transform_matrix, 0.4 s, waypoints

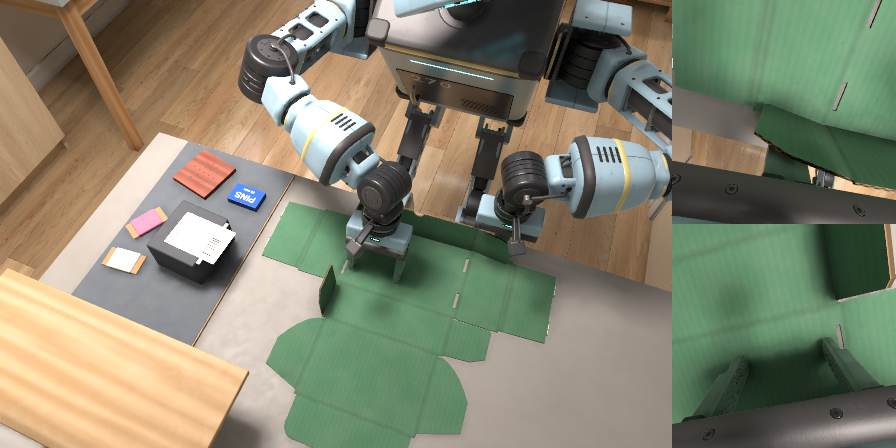R 577 -17 16, 21 0 -98, 2 -100 0, 80. L 449 192 28, -1 0 -100, 5 -100 0, 0. Base. Camera 1071 152 941, -51 -25 -83, -38 92 -5
right matrix: 0.977 0.023 0.210 0.577 0.022 -1.000 0.005 -0.017 0.211 0.000 -0.978 0.016; gripper: 0.080
left matrix: 0.999 0.046 -0.010 0.449 0.046 -0.999 -0.002 0.192 -0.010 0.002 -1.000 0.028; gripper: 0.000
base: 0.000 0.000 0.000

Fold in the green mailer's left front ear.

right matrix: 0.980 0.023 0.200 0.577 0.023 -1.000 0.005 -0.017 0.200 0.000 -0.980 0.003
left matrix: 0.999 0.046 -0.011 0.502 0.046 -0.999 0.000 0.172 -0.011 0.000 -1.000 0.026
base: 0.000 0.000 0.001
